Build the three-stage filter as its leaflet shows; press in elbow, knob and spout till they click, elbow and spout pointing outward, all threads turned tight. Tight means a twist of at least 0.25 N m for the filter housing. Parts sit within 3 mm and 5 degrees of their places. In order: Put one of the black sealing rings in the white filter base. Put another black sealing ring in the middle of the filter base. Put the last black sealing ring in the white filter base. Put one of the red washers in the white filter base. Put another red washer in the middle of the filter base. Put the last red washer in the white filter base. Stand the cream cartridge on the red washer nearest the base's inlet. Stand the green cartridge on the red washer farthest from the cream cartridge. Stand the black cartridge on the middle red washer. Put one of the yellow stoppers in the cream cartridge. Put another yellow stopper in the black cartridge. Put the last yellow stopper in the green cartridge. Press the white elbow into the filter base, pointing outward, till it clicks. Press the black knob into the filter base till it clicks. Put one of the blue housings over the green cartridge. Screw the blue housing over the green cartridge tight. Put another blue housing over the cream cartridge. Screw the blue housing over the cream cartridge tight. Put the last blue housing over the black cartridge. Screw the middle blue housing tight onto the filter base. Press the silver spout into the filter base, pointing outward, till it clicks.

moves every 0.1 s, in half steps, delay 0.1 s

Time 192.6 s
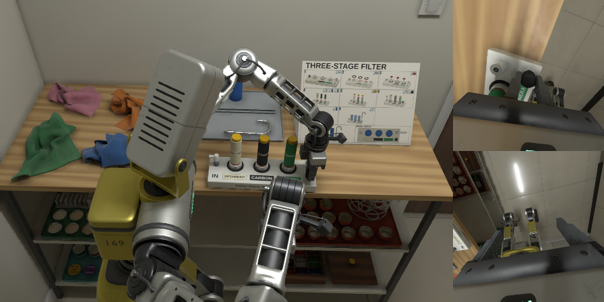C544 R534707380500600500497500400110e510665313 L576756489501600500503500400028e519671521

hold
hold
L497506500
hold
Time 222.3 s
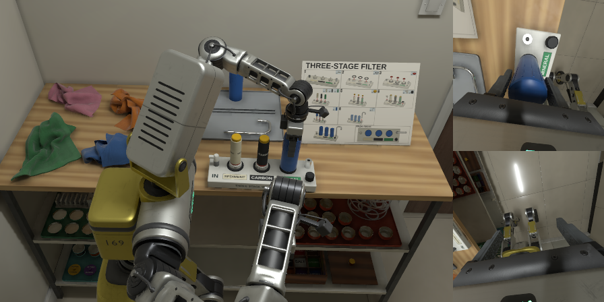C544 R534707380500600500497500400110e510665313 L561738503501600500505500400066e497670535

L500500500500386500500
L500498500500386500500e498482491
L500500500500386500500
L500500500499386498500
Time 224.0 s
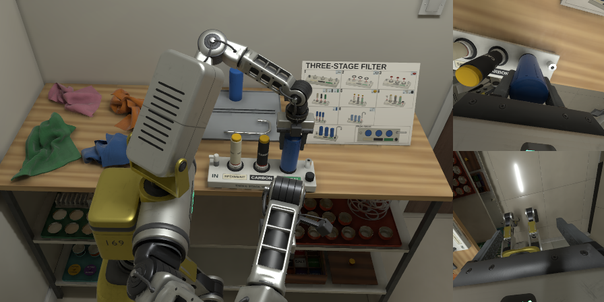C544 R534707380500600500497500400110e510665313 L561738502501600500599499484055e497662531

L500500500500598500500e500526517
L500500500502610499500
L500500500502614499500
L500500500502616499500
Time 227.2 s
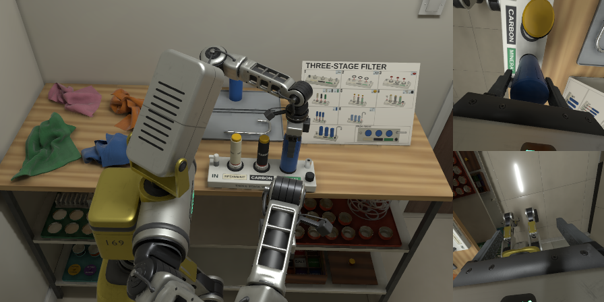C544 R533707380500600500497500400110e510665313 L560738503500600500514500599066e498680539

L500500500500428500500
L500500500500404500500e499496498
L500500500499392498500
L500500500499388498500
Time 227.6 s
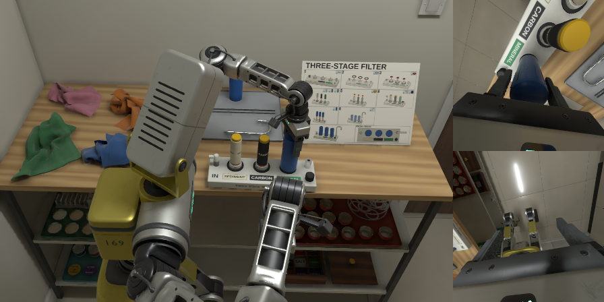C544 R534707380500600500497500400110e510665313 L561738503501600500452500588066e498679539

L500500500500388500500e500494497
L500500500498388501500
L500500500498388501500
L500498500500390500500
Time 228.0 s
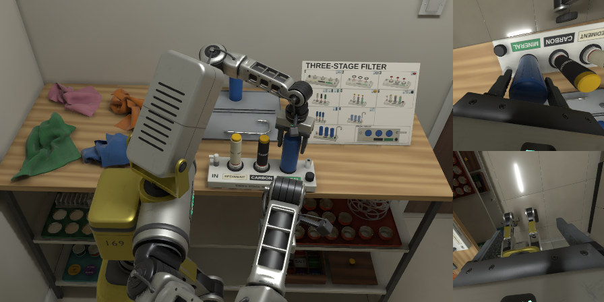C544 R534707380500600500497500400110e510665313 L561738503500600500403500523066e498677538

L500500500500390500500e499492498
L500500500499388498500
L500502500500388500500
L499500498500388500500
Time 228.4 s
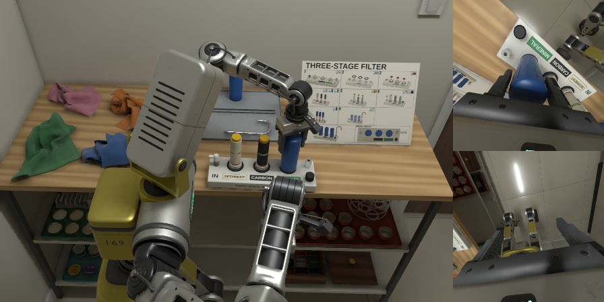C544 R533707380500600500497500400110e510665313 L561738503500600500417500444066e498674537

L500498500500388500500e499490496
L500500500499388498500
L500500500499388498500
L500500500500390500500
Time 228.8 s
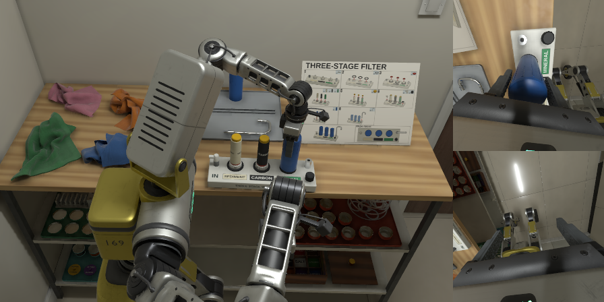C544 R534707380500600500497500400110e510665313 L560738503501600500486500401066e497672536

L500500500498390501500e501486492
L502500499498388501500
L500500500500388500500
L500498500500388500500
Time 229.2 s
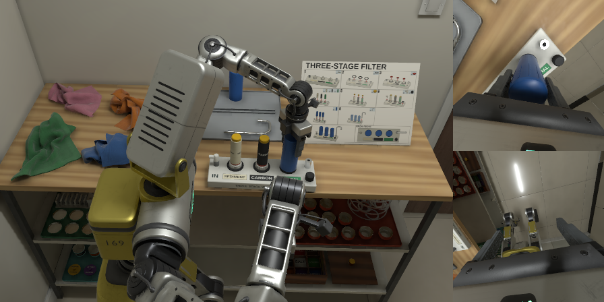C544 R534707380500600500497500400110e510665313 L561738502501600500563500422066e497667534

L500500500500388500500e500482490
L500500500500392500500
L500500500500426500500
L500500500500470500500
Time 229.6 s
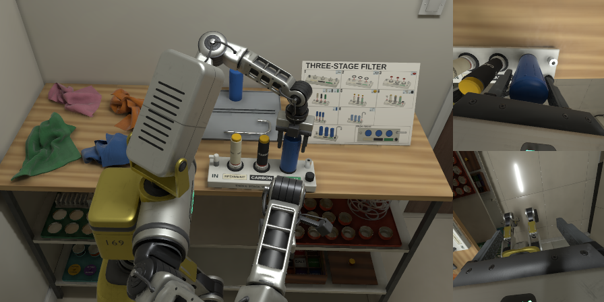C544 R534707380500600500497500400110e510665313 L561738502501600500599499484066e497663531

hold
hold
L500500500500500500486
hold
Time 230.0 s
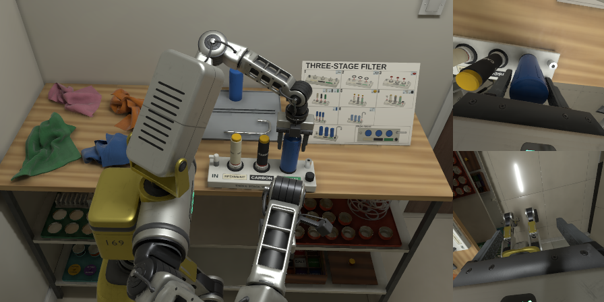C544 R534707380500600500497500400110e510665313 L561738503501600500599500486055e497663531

hold
hold
L500500500500510500495
L500500500500530500500
L500500500500556500500
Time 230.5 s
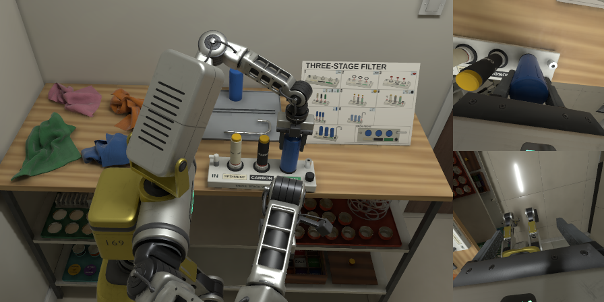C544 R534707380500600500497500400110e510665313 L561738502500600500598500481055e497664531

L500500500500586500500
L500500500500604500500
L500500500500610500500e501526514
L500500500500612500500
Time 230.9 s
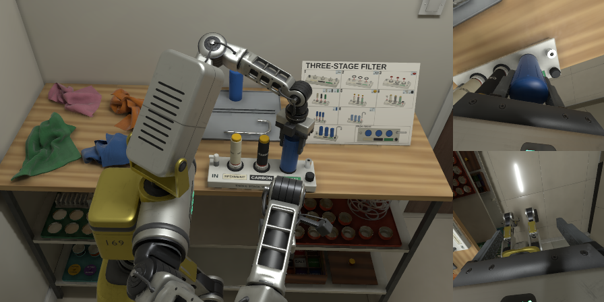C544 R533707380500600500497500400110e510665313 L560738503500600500567500425055e497668534

L502500499502612499500
L502500499502612499500
L502500499502612499500
L502500499503612500500e503518508
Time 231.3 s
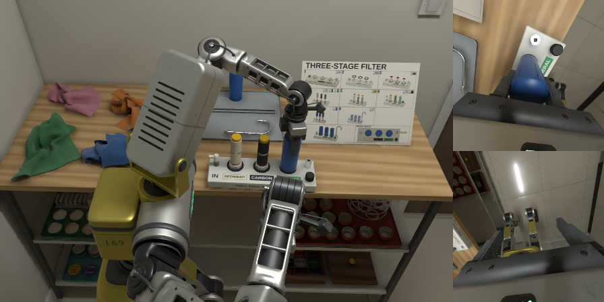C544 R533707380500600500497500400110e510665313 L560738503501600500490500401055e497672536

L500500497503614500500
L500500497503614500500
L500500497502612499500
L500500497502612499500
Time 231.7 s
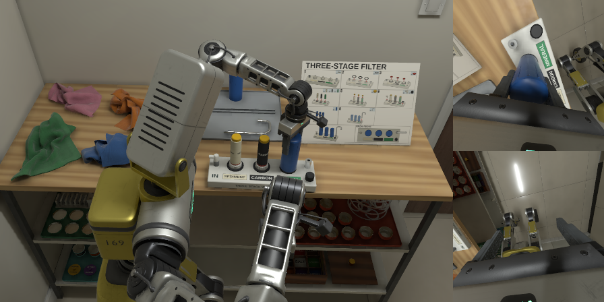C544 R534707380500600500497500400110e510665313 L560739503500600499419500441055e497675537

L500500497502612499500e502510503
L499500496502612499500
L499500496502612499500
L499500496502612499500e499512506
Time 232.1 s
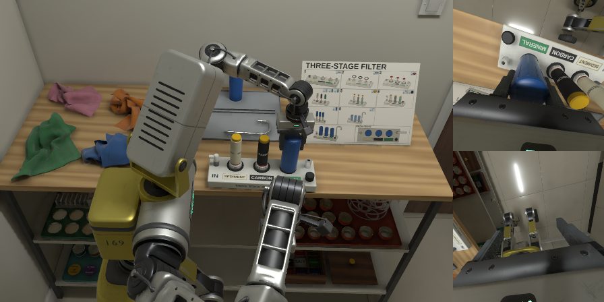C544 R534707380500600500497500400110e510665313 L561739503500600500402500520055e498677538

L499500496500612497500
L499500496500614497500
L499500496499614498500
L496500495500612500500e501512504
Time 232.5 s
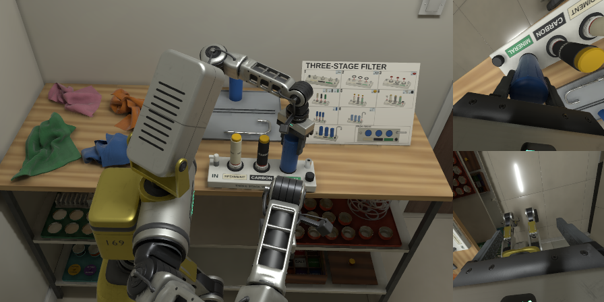C544 R534707380500600500497500400110e510665313 L561739503500600501449500586055e498679539

L496500495500612500500
L498500497500596500500
L496500498500552500500
L496500498500516500500
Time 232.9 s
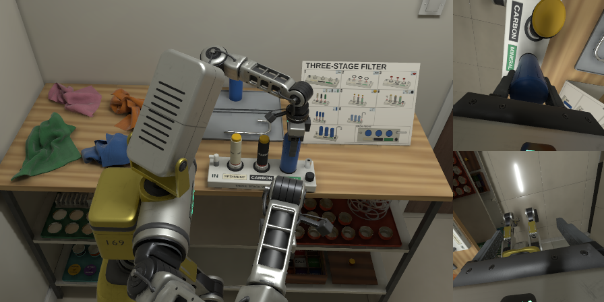C544 R534707380500600500497500400110e510665313 L561739503500600500519500598055e498680539

hold
hold
L500500500
hold
hold
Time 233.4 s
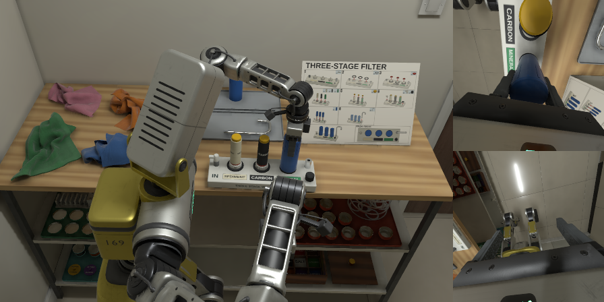C544 R533707380500600500497500400110e510665313 L561739503500600500522500598055e499680539

hold
L498500501500500500511
hold
hold
hold
